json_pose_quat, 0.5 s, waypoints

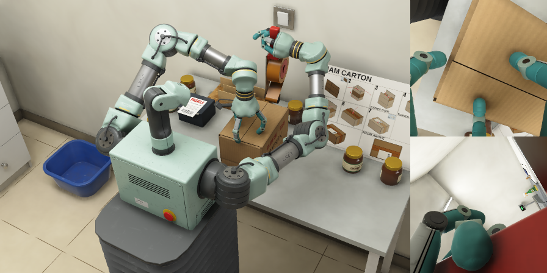R 610 5 428, 0 100 6, -92 2 -39, 28, tips 0 0 136, -24 -14 89, 31 -21 69. L 367 -86 208, -2 0 -100, 51 86 -1, 80, tips 0 49 146, 44 -25 146, -39 -21 146. Base. Camera -830 -751 1380, 62 43 -65, 52 -85 -7
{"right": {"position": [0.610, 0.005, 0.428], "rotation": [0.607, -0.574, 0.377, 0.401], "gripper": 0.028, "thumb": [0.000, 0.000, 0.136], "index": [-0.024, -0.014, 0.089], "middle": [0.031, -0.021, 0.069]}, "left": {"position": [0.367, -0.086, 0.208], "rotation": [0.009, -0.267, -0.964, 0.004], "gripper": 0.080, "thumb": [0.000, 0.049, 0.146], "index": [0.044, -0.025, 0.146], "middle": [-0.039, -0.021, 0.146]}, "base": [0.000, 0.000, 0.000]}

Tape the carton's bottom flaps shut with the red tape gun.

{"right": {"position": [0.625, 0.006, 0.389], "rotation": [0.575, -0.545, 0.426, 0.437], "gripper": 0.013, "thumb": [0.000, 0.000, 0.135], "index": [0.012, 0.019, 0.023], "middle": [-0.020, 0.001, 0.020]}, "left": {"position": [0.367, -0.084, 0.202], "rotation": [0.016, -0.264, -0.965, 0.003], "gripper": 0.087, "thumb": [0.000, 0.051, 0.146], "index": [0.045, -0.026, 0.146], "middle": [-0.044, -0.025, 0.147]}}
